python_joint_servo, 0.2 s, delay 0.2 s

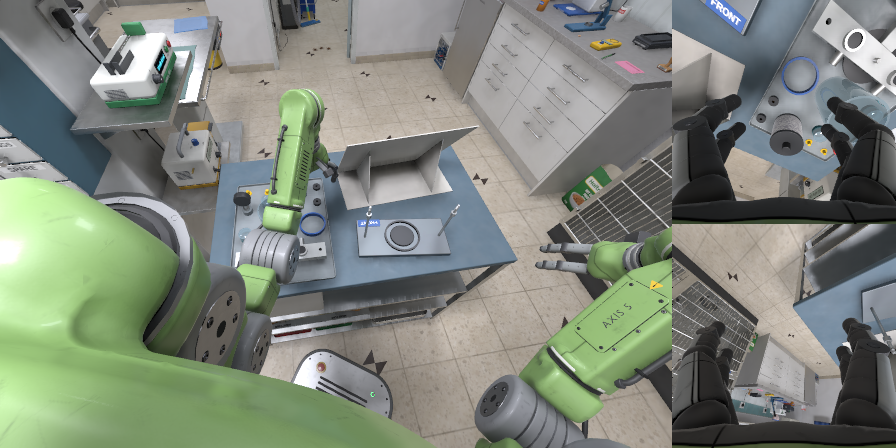R joints 20 -26 86 76 126 141 15, 493 -351 281, 41 -15 -90, 3 99 -15, 126, tips 18 -74 147, 18 74 147, -18 74 147, -18 -74 147. L joints 13 0 64 59 106 165 64, 532 297 195, 7 0 -100, -88 47 -6, 95, tips 18 56 146, 18 -56 146, -18 -56 146, -18 56 147. Torso joints 786. Base. Head 24 57. Camera 97 29 769, 49 22 -84, 41 -91 0
right.servo_j([0.357, -0.461, 1.496, 1.326, 2.192, 2.457, 0.262])
right.gripper.move(0.126)
right.move_thumb(0.018, -0.074, 0.147)
right.move_index(0.018, 0.074, 0.147)
right.move_middle(-0.018, 0.074, 0.147)
right.move_ring(-0.018, -0.074, 0.147)
left.servo_j([0.225, -0.005, 1.122, 1.022, 1.844, 2.881, 1.116])
left.gripper.move(0.095)
left.move_thumb(0.018, 0.056, 0.146)
left.move_index(0.018, -0.056, 0.146)
left.move_middle(-0.018, -0.056, 0.146)
left.move_ring(-0.018, 0.056, 0.147)
torso.move(0.786)
base.move(0.000, 0.000, 0.000)
head.move(0.426, 0.998)

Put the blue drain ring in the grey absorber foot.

right.servo_j([0.357, -0.460, 1.495, 1.326, 2.192, 2.456, 0.263])
left.servo_j([0.246, 0.058, 0.700, 1.328, 1.845, 2.866, 1.791])
left.gripper.move(0.096)
left.move_ring(-0.018, 0.056, 0.146)
